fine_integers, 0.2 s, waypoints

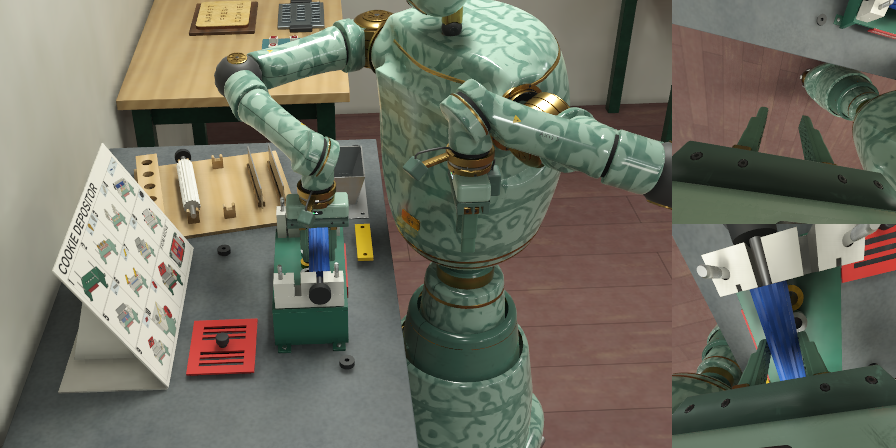R 383 24 129, 0 0 -100, 86 -51 1, 37. L 312 349 327, -1 0 -100, -52 -85 0, 42. Base. Camera 1083 1223 1125, -44 -71 -56, -84 54 -2
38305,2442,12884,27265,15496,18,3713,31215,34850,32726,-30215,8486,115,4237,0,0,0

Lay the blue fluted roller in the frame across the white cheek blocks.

38255,2423,12441,27240,15500,6,2548,31173,34832,32749,-30208,8484,97,4237,0,19,1
